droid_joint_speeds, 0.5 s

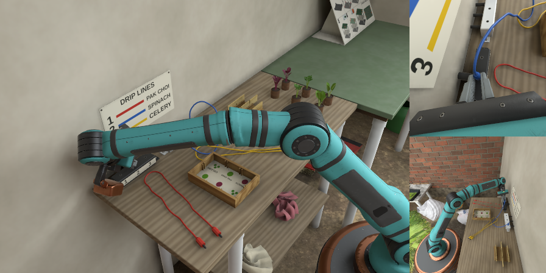R joints -51 37 63 -36 94 -69, 725 621 62, 34 -52 -78, -84 -54 -1, 14. Camera -143 924 863, 64 -45 -63, -60 -80 -4

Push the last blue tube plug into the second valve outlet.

[0.00, 0.02, 0.02, 0.00, -0.03, 0.02, 1.00]
